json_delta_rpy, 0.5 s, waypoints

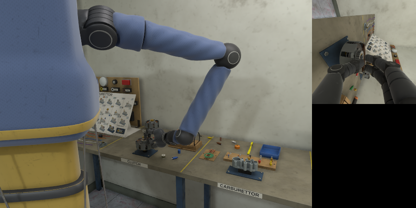R 466 -412 112, 82 50 -30, 26 15 96, 0, tips 0 -9 176, 15 10 178, -15 10 178. Base. Camera -862 -371 632, 97 -7 -22, -8 -100 -4

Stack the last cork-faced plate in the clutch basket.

{"arm": {"position": {"x": -1.8, "y": -0.4, "z": 2.0}, "grip": 0.05, "thumb": {"thumb_x": 0.0, "thumb_y": -5.5, "thumb_z": 0.4}, "index": {"index_x": 0.0, "index_y": 4.3, "index_z": 0.4}, "middle": {"middle_x": 0.0, "middle_y": 4.1, "middle_z": 0.4}}}
